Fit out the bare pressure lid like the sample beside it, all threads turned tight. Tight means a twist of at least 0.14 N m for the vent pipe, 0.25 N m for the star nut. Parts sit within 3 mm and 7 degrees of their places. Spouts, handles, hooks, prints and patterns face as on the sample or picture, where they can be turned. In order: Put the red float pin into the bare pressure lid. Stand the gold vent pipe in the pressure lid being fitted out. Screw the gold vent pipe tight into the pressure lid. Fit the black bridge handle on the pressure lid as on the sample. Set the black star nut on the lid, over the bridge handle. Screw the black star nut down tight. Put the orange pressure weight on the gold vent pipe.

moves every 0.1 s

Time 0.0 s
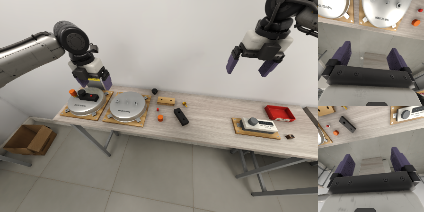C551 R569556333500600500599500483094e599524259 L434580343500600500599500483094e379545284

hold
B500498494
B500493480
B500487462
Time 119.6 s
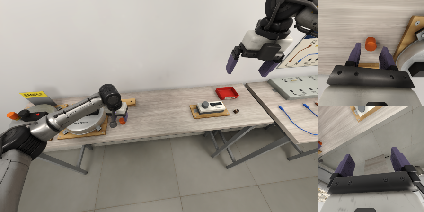C552 R572561333500600500599500484094e602528258 L449639337500600500400500504049e386598285

L501523500e501505499
L501518501e501504499
L500512501
L499506500
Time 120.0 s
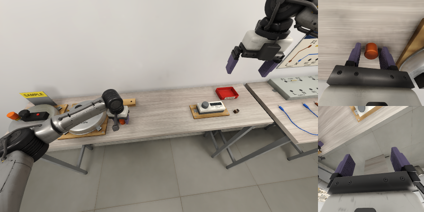C552 R572561333500600500599500484094e602528258 L449647338500600500400500504049e387600284

hold
L500500500
L500500500500500500494
hold
L500500500
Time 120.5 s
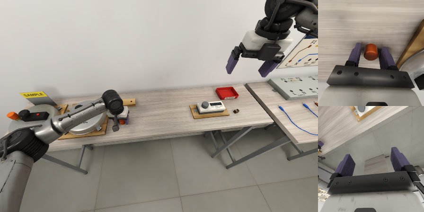C552 R572561333500600500599500484094e602528258 L449648337500600500400500504049e387601284

hold
hold
L500500500500500500494
hold
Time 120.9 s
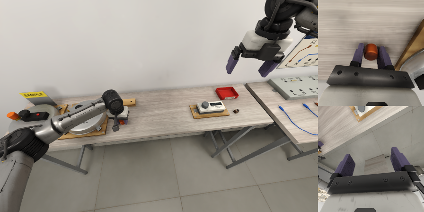C552 R572561333500600500599500484094e602528258 L449648337500600500400500504037e387601284

L500500500500500500494
hold
L500500500500500500494
hold
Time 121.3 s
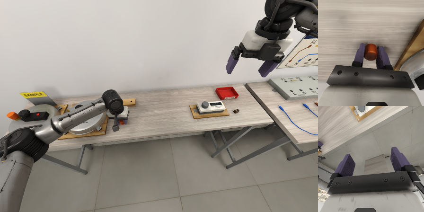C552 R572561333500600500599500484094e602528258 L449648337500600500400500504031e387601284

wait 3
L499491500
L497481500500499500500
L488472502500494500500
L476469502500488500500
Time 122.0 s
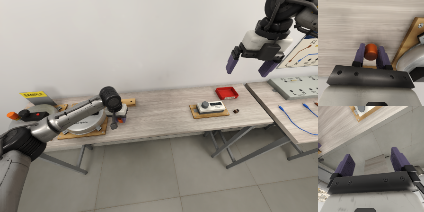C552 R572561333500600500599500484094e602528258 L447641338500600500400500501031e385598284

L461469503500480500500
L449471503500474500500
L443473504500471500500
L442473504500470501500
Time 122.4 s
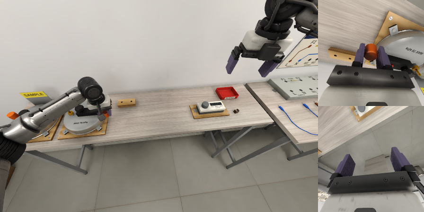C552 R572561333500600500599500484094e602528258 L428629339501600500405501468031e375592277

L442473505499470501500
L442473505499470500500
L442473505500471500500
L442473504500471500500e484483484
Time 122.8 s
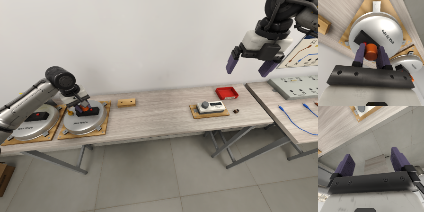C552 R572561333500600500599500484094e602528258 L404618341501600500427500432031e367586270

L446477504500472500500
L451484503500475501500
L463501502500481501500
L473516502500486500500
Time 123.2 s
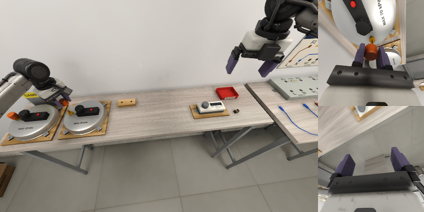C552 R572561333500600500599500484094e603528258 L386611342500600500453500412031e362582265

L485525501500492500500
L494524501
L499517500
L500509500
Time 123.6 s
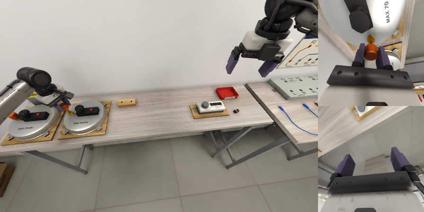C552 R572561333500600500599500484094e602528258 L380621342501600500462500408031e362584263

L500503500
hold
hold
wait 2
L501501500
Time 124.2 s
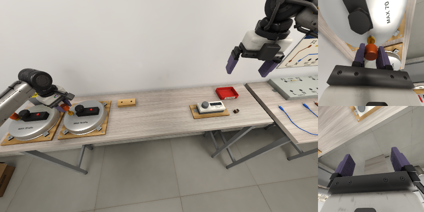C552 R572561333500600500599500484094e602528258 L380622342501600500461500408031e362585263

L501503500
L501505500
L500506500
L500505500
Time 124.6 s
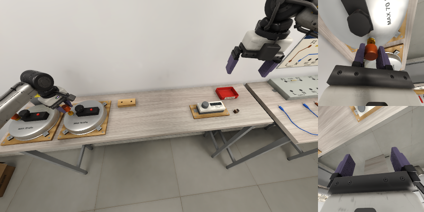C552 R572561333500600500599500484094e602528258 L381624342501600500461500408031e362585263

L500505500
L500505500
L500505500
L500505500
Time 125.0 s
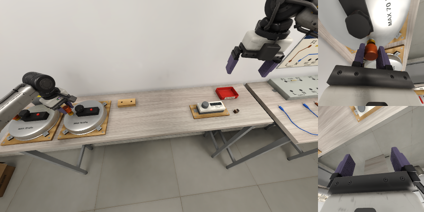C552 R572561333500600500599500484094e602528258 L381626342501600500461500408031e362586263

L500505500
L500505500
L500504500
L500504500
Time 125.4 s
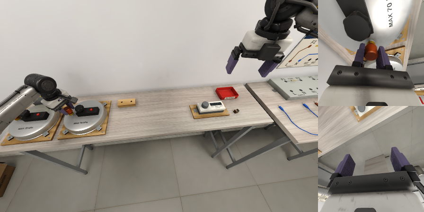C552 R572561333500600500599500484094e602528258 L381628342501600500461500408031e362586263

L500505500
L500504500
hold
hold
L500500500
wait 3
L500500500500500500512
hold
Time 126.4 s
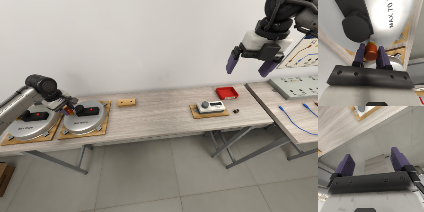C552 R572561333500600500599500484094e602528258 L381629342501600500461500408031e362587263

hold
hold
hold
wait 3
L500494500
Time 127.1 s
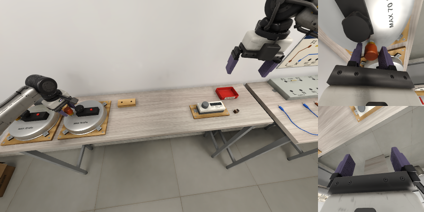C552 R572561333500600500599500484094e602528258 L381629342501600500461500408043e362587263

L499486500
L496472500
L492461500500499500527
L487457499
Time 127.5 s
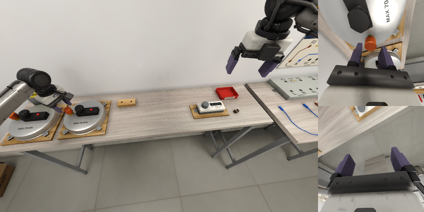C552 R572561333500600500599500484094e602528258 L379619342500600500462500408043e361584263

L485461498500500500500
L487471498
L490480499
L494489500
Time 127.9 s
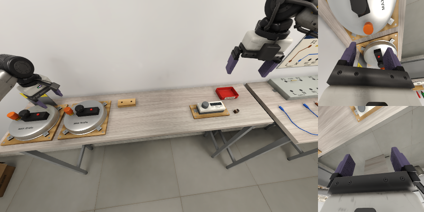C552 R572561333500600500599500484094e603528258 L374606341501600500462500408070e361580263

L497494500
hold
L500499500
hold
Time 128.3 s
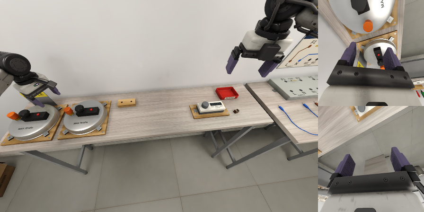C552 R572561333500600500599500484094e602528258 L373605341501600500462500408070e361580263

L500500500
hold
hold
hold
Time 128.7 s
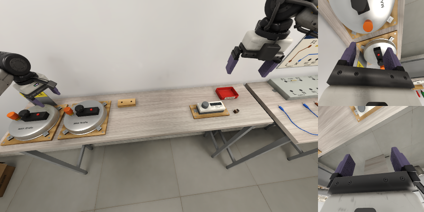C552 R572561333500600500599500484094e602528258 L373604341501600500462500408070e361580263

hold
hold
hold
hold
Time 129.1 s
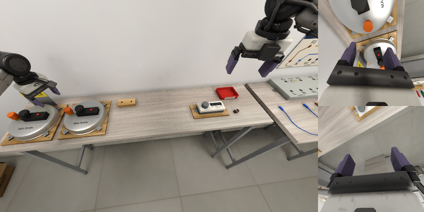C552 R572561333500600500599500484094e602528258 L373604341501600500462500408070e361580263

done
